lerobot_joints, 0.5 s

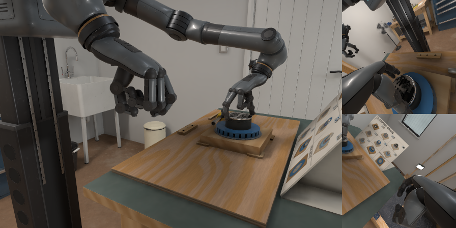R joints 81 86 -99 123 -131 41 -112, 482 -203 204, 0 0 -100, 99 16 0, 9, tips 17 29 107, 25 64 109, 6 44 75, -13 40 67. L joints 51 36 -45 52 95 -98 -114, 574 242 110, -1 -1 -100, 66 75 -1, 95, tips 17 9 123, 29 -102 125, 6 -102 125, -13 -41 66. Torso joints 857. Base. Camera 691 -535 319, -41 87 -27, 91 42 0
{"right_j1.pos": 80.6, "right_j2.pos": 86.1, "right_j3.pos": -99.2, "right_j4.pos": 123.0, "right_j5.pos": -131.2, "right_j6.pos": 40.7, "right_j7.pos": -112.2, "right_grip.pos": 9, "right_thumb_x.pos": 17.0, "right_thumb_y.pos": 28.6, "right_thumb_z.pos": 107.5, "right_index_x.pos": 25.5, "right_index_y.pos": 64.0, "right_index_z.pos": 109.3, "right_middle_x.pos": 5.6, "right_middle_y.pos": 43.9, "right_middle_z.pos": 75.0, "right_ring_x.pos": -13.1, "right_ring_y.pos": 40.4, "right_ring_z.pos": 66.8, "left_j1.pos": 51.5, "left_j2.pos": 36.1, "left_j3.pos": -45.2, "left_j4.pos": 52.0, "left_j5.pos": 94.9, "left_j6.pos": -97.9, "left_j7.pos": -113.7, "left_grip.pos": 99, "left_thumb_x.pos": 16.9, "left_thumb_y.pos": 9.4, "left_thumb_z.pos": 122.9, "left_index_x.pos": 28.7, "left_index_y.pos": -102.3, "left_index_z.pos": 124.7, "left_middle_x.pos": 5.6, "left_middle_y.pos": -102.3, "left_middle_z.pos": 124.6, "left_ring_x.pos": -13.2, "left_ring_y.pos": -40.8, "left_ring_z.pos": 66.1, "t1.pos": 857.3, "forward.pos": 0.0, "left.pos": 0.0, "turn_left.pos": 0.0}

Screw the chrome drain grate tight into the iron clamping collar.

{"right_j1.pos": 80.5, "right_j2.pos": 85.8, "right_j3.pos": -99.2, "right_j4.pos": 122.8, "right_j5.pos": -131.5, "right_j6.pos": 40.7, "right_j7.pos": -112.0, "right_grip.pos": 9, "right_thumb_x.pos": 16.9, "right_thumb_y.pos": 28.6, "right_thumb_z.pos": 107.4, "right_index_x.pos": 25.6, "right_index_y.pos": 64.1, "right_index_z.pos": 109.5, "right_middle_x.pos": 5.6, "right_middle_y.pos": 43.9, "right_middle_z.pos": 75.1, "right_ring_x.pos": -13.2, "right_ring_y.pos": 40.4, "right_ring_z.pos": 66.9, "left_j1.pos": 27.1, "left_j2.pos": 53.4, "left_j3.pos": -36.3, "left_j4.pos": 89.2, "left_j5.pos": 86.8, "left_j6.pos": -56.4, "left_j7.pos": -48.3, "left_grip.pos": 99, "left_thumb_x.pos": 16.9, "left_thumb_y.pos": 8.7, "left_thumb_z.pos": 122.9, "left_index_x.pos": 29.0, "left_index_y.pos": -103.1, "left_index_z.pos": 125.0, "left_middle_x.pos": 5.6, "left_middle_y.pos": -101.7, "left_middle_z.pos": 124.5, "left_ring_x.pos": -13.5, "left_ring_y.pos": -40.4, "left_ring_z.pos": 65.5, "t1.pos": 858.7, "forward.pos": 0.0, "left.pos": 0.0, "turn_left.pos": 0.0}
